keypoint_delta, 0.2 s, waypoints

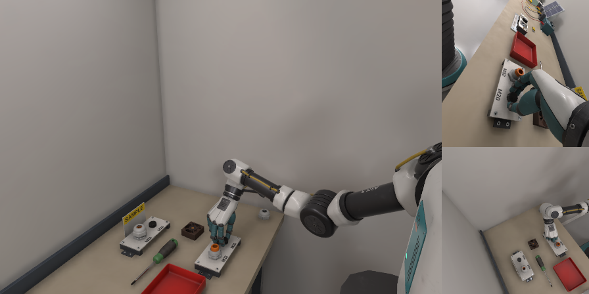R 15 653 828, 0 100 0, -63 0 -78, 22, tips 15 27 126, 25 64 126, 6 64 126, -10 40 66, -21 39 59. Base. Camera 693, 0 37 93, 100 -1 0

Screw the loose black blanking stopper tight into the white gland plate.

R501500500491501487509501511t501512495i498496497m500499497r500500497l500500497 B500500500
